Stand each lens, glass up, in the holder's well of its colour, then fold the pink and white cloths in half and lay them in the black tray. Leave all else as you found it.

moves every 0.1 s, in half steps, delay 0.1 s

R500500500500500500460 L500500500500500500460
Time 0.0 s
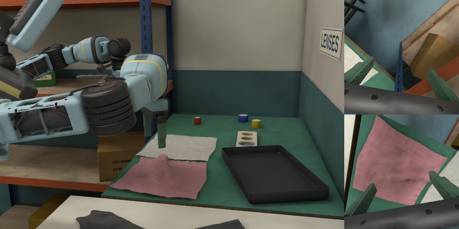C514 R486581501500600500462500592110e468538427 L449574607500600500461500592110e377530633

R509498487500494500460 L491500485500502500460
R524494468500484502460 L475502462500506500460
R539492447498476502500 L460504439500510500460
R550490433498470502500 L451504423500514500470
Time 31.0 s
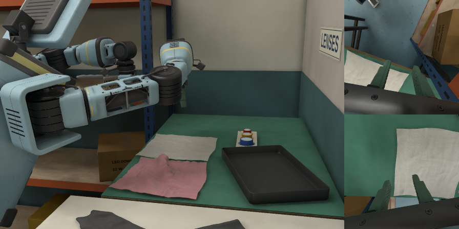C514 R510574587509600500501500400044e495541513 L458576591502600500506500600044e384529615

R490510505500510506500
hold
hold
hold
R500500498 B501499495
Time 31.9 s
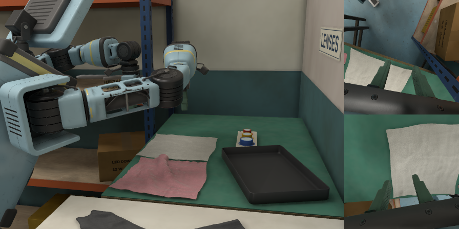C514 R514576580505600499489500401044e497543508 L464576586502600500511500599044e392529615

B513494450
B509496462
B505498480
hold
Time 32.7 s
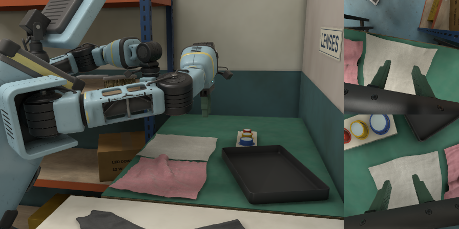C514 R530576557505600499474500404044e502543488 L482576571502600499526500596044e415529610

hold
hold
R500526498 L500526500
R500554498 L500554498
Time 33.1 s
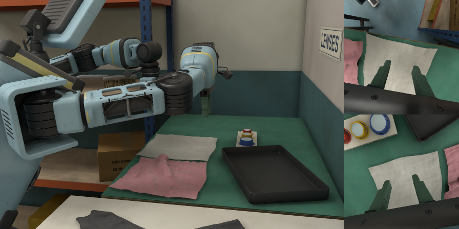C514 R530576557505600499474500404044e502543488 L482577571502600499526500596044e415529610

R502578498 L500578498
R502586498500502500500 L502586498
R500586496 L500582500e504538506
R500574498 L500572500e502530504
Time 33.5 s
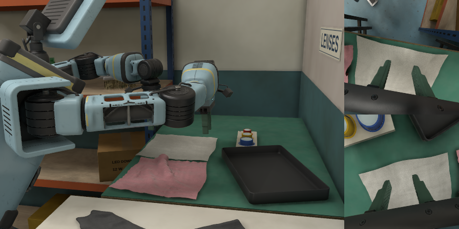C514 R530594557505600498473500404044e503551486 L482594570502600499526500596044e416538612

R500558500 L500556500
R500544498 L500542498500502500500
R500524500 L500520500
L500506500
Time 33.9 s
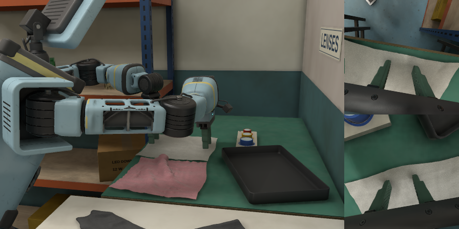C514 R530605557505600498473500404044e503558485 L482605570502600499527500596044e417544613

L500500500
hold
L500500500
R500502500 L500502500
R500504500 L500506500
R500506498 L500508500
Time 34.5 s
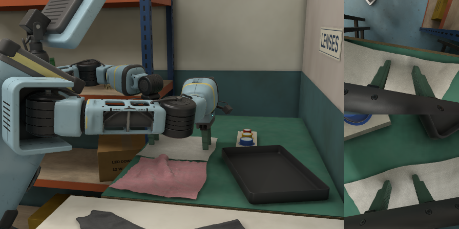C514 R530606557505600499473500404044e503559485 L482606570502600499527500596044e417544613

R500508498 L500506500
R500508500 L500506500
R500506500 L500506500
hold
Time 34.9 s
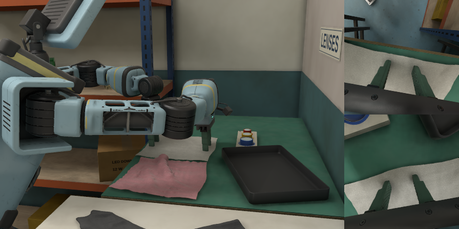C514 R530607557505600499473500404044e503559484 L482607570502600499527500596044e417545613

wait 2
L500502500
R500506500 L500504500
L500506500
L502508500
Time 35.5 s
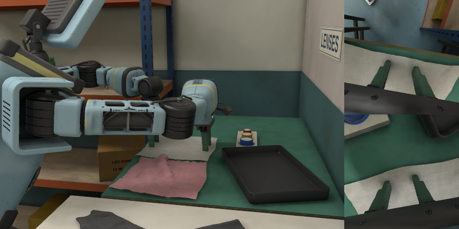C514 R530607557505600499473500404044e503559484 L482608570502600499527500596044e417546613

R500508500
hold
hold
R500508500500498500490 L500508500500498500490
R500510500500498500490 L500508500500498500490
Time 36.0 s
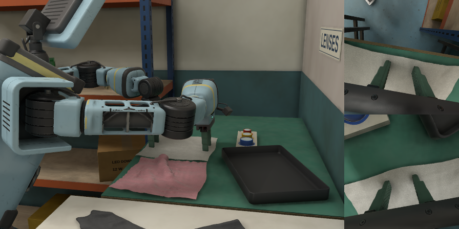C514 R530607557505600499473500404044e503559484 L482608570502600500527500596044e417546612

R500510500500498500490 L502510502500498500490
R502510502500496500490 L502510502500496500490
R502510502500496500490 L502510502500496500490
R502510502498498500490 L500510502500498500490
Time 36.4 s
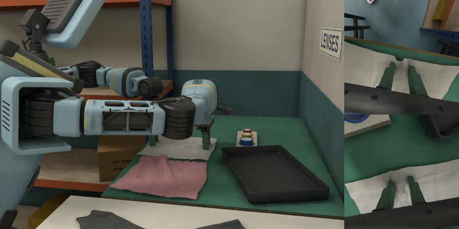C514 R530607557505600499475500403024e503559484 L482608570502600500525500597023e417546612

R502510500498498500490 L500510502500498500490
R502510500500496500491 L500510502500496500491
R502510498500496500492 L500510500500496500493
R500506498500498500495 L500504500500498502495
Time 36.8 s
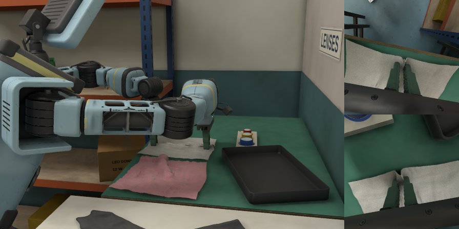C514 R530607557505600499477500403007e503559485 L482608570503600499522500597007e417546613

R500482500 L500482502
R502452500502502500500 L500452502502502500500
R500420502 L500420502504502498500
R498404502504502498500 L500404500506502500500e499444490
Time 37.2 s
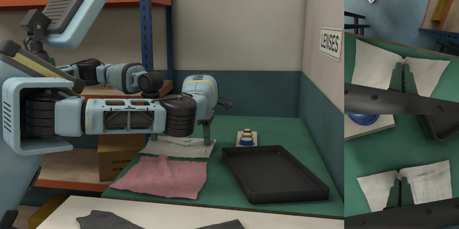C514 R530600557505600500477501403002e503557484 L482601570503600500523499597003e417544613

R498398502504504498500 L502398500506504500500e497440484
R500402500504504500500 L502402500504504500500e495444484
R500402502504504500500e495446508 L502402500504504500500e497450480
R500404504e492434507 L502404500504504500500e497452478
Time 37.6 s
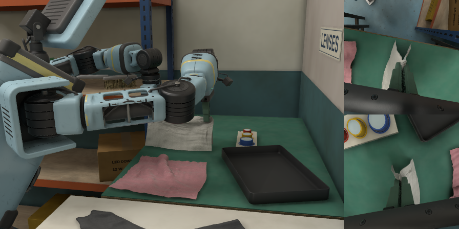C514 R530578557506600503475504403002e503548485 L483579571503600504525495597003e416532610

R498426502502502500500e492446507 L500426500e497460480
R500448500502502500500 L500448500502502500500
R500476500 L502476500
R500492502
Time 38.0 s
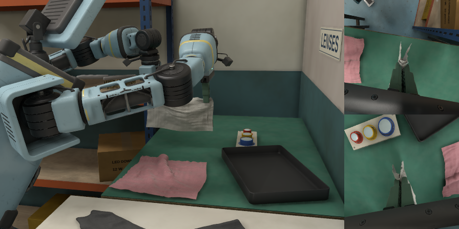C514 R530564557506600505473506404002e502537487 L483564570504600506527493596003e415523606

hold
R500500500
hold
hold
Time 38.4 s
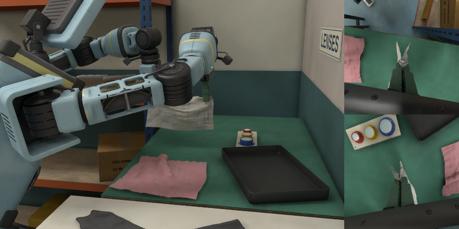C514 R530563558506600505473506404002e501536487 L483564571504600506527493596003e415522605

hold
hold
B501500497
B503502488
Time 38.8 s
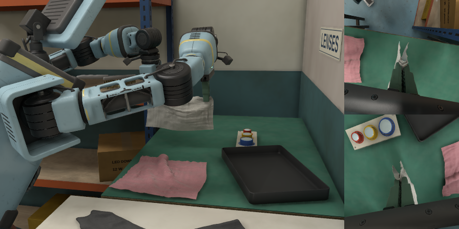C514 R530563557506600505473506404002e501536487 L483564570504600506527493596003e415522605

B507504476
B511505464
B514506454
B516507445
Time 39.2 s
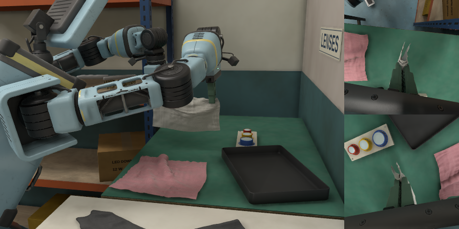C514 R535563547507600504465506406002e501536481 L489564564504600505535493593003e423523605

B519508437
B521509431
B522510426
B523510424
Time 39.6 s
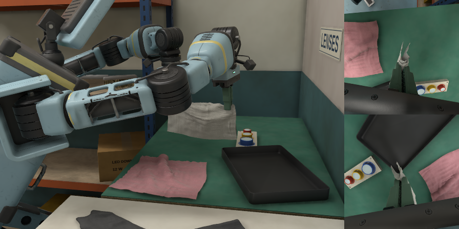C514 R545563521508600503447506415002e499536464 L503564547505600505553493585003e445523600

B523510423
B523509425
B522509427
B520509433
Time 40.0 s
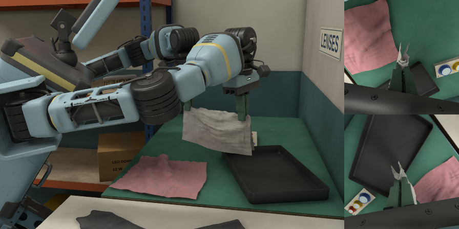C514 R549563488508600501429506430002e491536443 L515564523506600503571493570003e471523588

B518508440
B515507447
B512505457
B509504468
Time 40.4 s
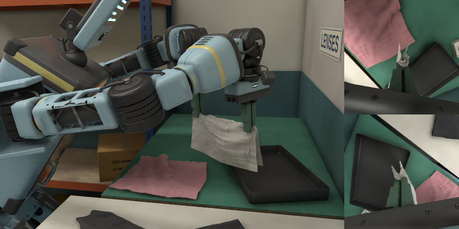C514 R548563464508600500418506443002e481536429 L520564504506600502582493556003e489523575

B506503480
B503501492
hold
hold
